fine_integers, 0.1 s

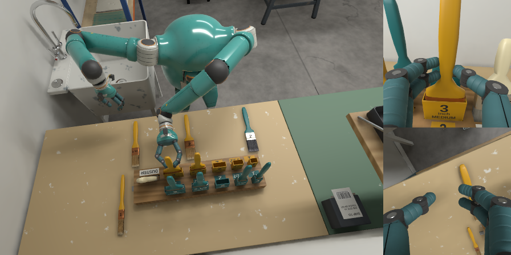R 286 -421 180, 1 0 -100, 33 94 0, 34, tips 0 -26 145, 12 25 146, -12 25 146. L 609 -181 176, 100 3 -6, 3 -100 0, 17, tips 0 17 144, 12 -18 145, -12 -16 145. Base. Camera 906 -91 1010, -48 2 -88, 12 99 -5
28573,-42068,18044,5310,30862,23,3418,0,-2614,14503,1151,2492,14613,-1151,2535,14621,60920,-18140,17613,-22765,-286,-21341,1691,0,1676,14374,1151,-1815,14546,-1151,-1636,14530,0,0,0

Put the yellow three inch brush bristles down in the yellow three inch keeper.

28539,-42090,18058,5311,30862,22,3414,0,-2540,14508,1152,2499,14607,-1151,2475,14612,60917,-18133,17688,-22766,-292,-21342,208,0,876,14074,1152,-1015,14346,-1152,-936,14330,17,0,-2
